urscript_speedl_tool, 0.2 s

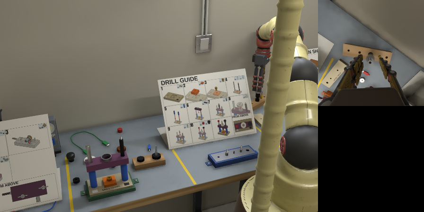R 507 653 1530, 0 100 -1, 57 1 82, 51. Base. Camera 765, -1 44 90, 100 3 0

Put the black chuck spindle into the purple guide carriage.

speedl(in_tool([0.001, 0.000, 0.029, -0.02, 0.02, 0.00]), a=5)
rq_move(194)
set_base([0.000, 0.000, 0.00])
